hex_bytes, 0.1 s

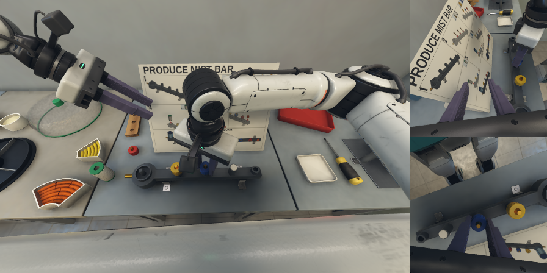R 1 387 167, 0 100 0, -90 0 45, 33. L -166 268 295, 64 75 16, 24 0 -97, 46. Base. Head -3 54. Camera 480, 0 81 59, 100 0 0

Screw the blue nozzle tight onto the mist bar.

7FF7FF806800801868CD4800800800800800800A4F800800800800800
